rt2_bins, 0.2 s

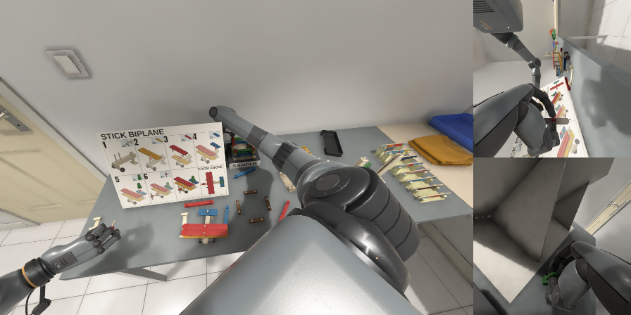R 612 -280 18, -8 5 -100, 32 95 2, 0, tips 17 36 107, 24 52 109, 6 44 75, -13 40 66. L 482 159 87, 64 -56 -52, 49 82 -28, 1, tips 17 -32 108, 25 -55 110, 6 -45 63, -14 -43 57. Base. Camera 111 -49 609, 52 -41 -75, -62 -78 0

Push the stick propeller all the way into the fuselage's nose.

0 128 128 128 128 128 128 255 128 131 126 128 125 126 128 128 127 128 128 127 128 128 128 128 128 128 255 128 128 128 128 128 128 128 128 128 128 128 128 128 128 128
